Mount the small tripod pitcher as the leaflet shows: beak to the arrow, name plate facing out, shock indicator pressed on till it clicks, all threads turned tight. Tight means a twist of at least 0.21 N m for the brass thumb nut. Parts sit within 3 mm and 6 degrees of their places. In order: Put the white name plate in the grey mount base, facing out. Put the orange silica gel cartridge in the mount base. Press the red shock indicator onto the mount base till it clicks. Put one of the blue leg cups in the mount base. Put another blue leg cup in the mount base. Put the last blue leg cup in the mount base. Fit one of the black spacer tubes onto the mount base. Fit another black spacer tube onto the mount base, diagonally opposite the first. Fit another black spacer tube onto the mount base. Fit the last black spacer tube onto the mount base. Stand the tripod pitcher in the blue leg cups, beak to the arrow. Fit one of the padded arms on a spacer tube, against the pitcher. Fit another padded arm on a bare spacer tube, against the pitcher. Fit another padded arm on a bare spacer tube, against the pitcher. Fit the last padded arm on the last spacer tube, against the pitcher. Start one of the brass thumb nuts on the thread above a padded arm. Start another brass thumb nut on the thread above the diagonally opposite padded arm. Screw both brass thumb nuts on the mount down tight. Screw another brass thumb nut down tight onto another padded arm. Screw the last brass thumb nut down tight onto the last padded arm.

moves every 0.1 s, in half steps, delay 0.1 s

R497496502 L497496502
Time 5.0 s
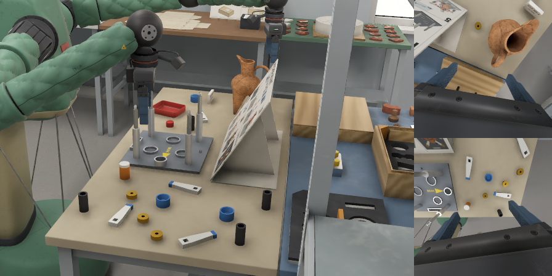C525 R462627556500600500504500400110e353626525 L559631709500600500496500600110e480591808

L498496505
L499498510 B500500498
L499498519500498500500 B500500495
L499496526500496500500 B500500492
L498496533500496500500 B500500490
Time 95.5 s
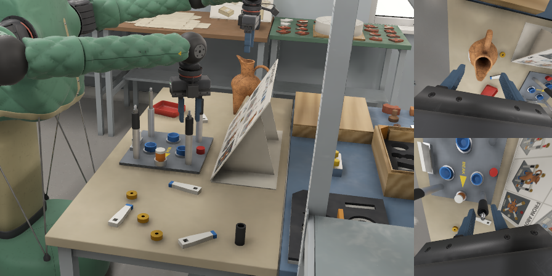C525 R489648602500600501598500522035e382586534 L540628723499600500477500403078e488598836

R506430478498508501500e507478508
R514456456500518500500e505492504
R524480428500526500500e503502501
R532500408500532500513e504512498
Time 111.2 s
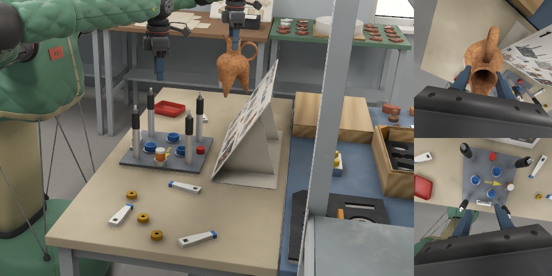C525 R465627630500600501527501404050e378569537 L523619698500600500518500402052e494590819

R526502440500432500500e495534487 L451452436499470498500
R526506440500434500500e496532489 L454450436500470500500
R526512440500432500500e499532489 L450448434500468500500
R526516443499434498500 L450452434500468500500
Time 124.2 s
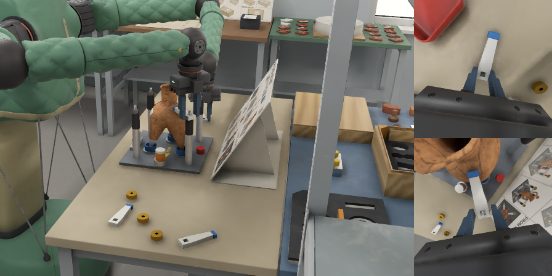C525 R489647602500600500582500557037e382588533 L500688692500600500598500519025e497604815

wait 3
R498484501 L498484501
R498470501 L497468499500498500500
R496452497498502501500 L497448490500486500500e503476485
R490448490498506501500 L497434479500474500500e505470477
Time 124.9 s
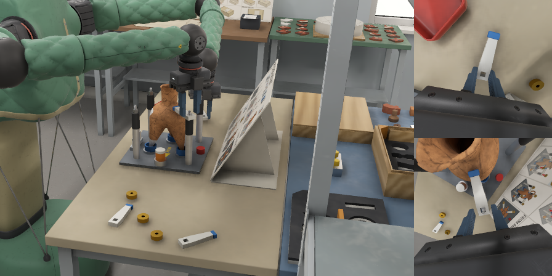C525 R489642602500600500582500557037e382586534 L500682691500600500597500523025e497601814

R480458468499512498500 L497428465500460500500e508468461
R468480445500520500513 L495434457500448500500e510474456
R456502424500526500500 L494434451500442500500e511474449
R449518411500530500500 L494434448500442500500e510468447
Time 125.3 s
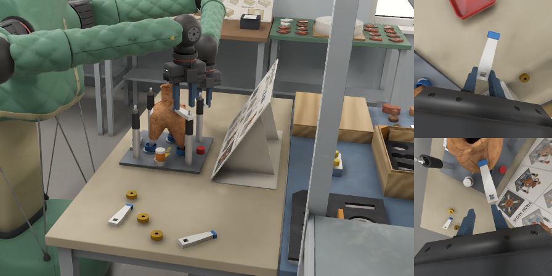C525 R484637593500600500588500548045e376585531 L499670683500600500586500550024e498596809

R447532411500532500500 L495434450500444500500e507464446
R448540412500532500500 L495434453500442500500
R452546417500530500500e438534482 L494434455500444500500
R452550417498530501500e439528485 L497432456498444501500
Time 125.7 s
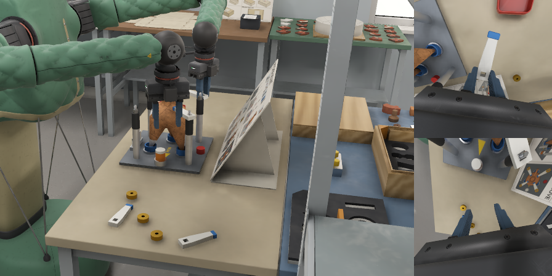C525 R473645574500600500596500526050e358592525 L498657672500600501558500582024e499587799

R451552419498530501500e443532488 L496430455497444499500
R450554418500530500500e442532490 L495432453500444500500
R453556418500528500500 L495434453500444500500
R452558417500528500500 L495436453500442500500
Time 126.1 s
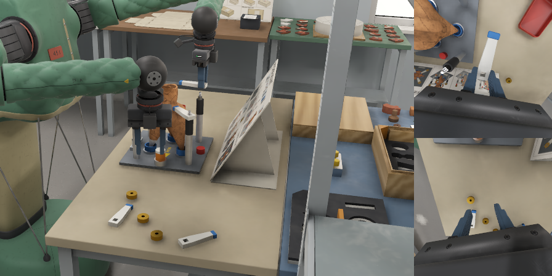C525 R463657556500600500600500505050e343598522 L498643662500600500520500598024e499578790

R453558418500528500500 L495438453499440498500e493458442
R454556420497528499500 L495446453500440500500e491460439
R453552423498528501500 L495454453500440500500e491466439
R455548426500528500500 L496466455500444500500e492476440
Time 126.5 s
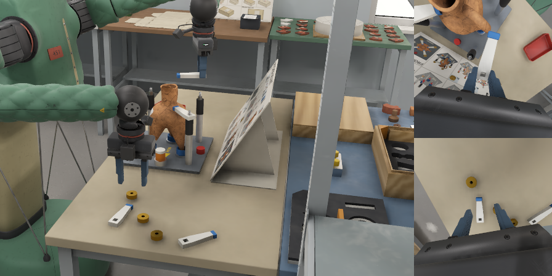C525 R454670538500600500599500484050e330605521 L497631651500600500476499597024e497568779

R464538438500522500500 L497480461499452498500
R470530450498518501500 L496498468499460498500
R481518469497512499500 L497518481497474499500
R490510485 L499532494498488501500
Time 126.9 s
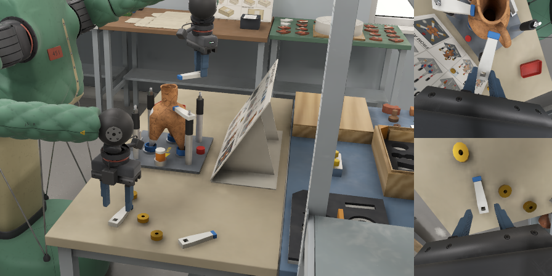C525 R447679525499600500595501469050e321609522 L496629643500600500446500584024e495563770

R495504496500502500500 L499530503
R497500499 L499522503
L496512502
hold
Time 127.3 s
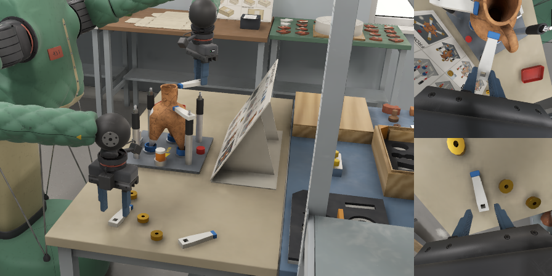C525 R446680524500600500594500467050e320609522 L496635642500600500443500582025e496566769

hold
L499498503
hold
hold
hold
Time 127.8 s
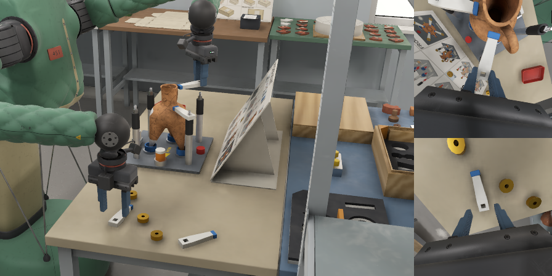C525 R446680524500600500594500467050e320609522 L496635642500600500444500583024e496567769

hold
L499506503500498500500
L499516503e503510485
L499524503
L499524503
